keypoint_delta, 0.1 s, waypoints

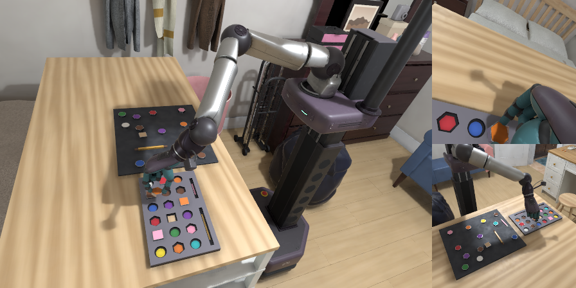R -90 627 507, -1 99 -14, -100 -2 -3, 15, tips 15 26 125, 15 66 126, 6 45 64, -11 42 57, -22 41 52. Base. Camera 1591, 9 64 76, 99 -14 0

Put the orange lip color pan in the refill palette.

R539500422487500497517500495t500507499i501492498m500500500r500500500l500500500 B500499500
